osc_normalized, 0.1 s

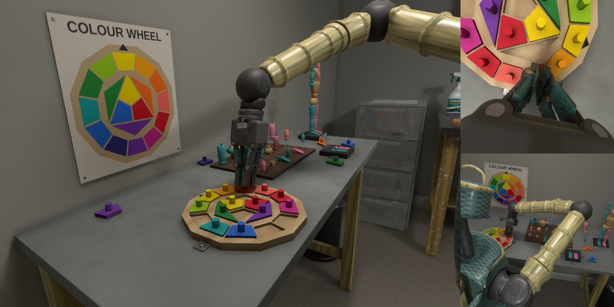R 579 185 47, -7 18 -98, 94 35 0, 8. Base. Camera 62 570 297, 80 -53 -27, -56 -83 -4

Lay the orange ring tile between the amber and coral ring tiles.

[0.000, -0.003, 0.003, -0.006, 0.000, 0.001, 0.60, 0.000, 0.000, 0.000]
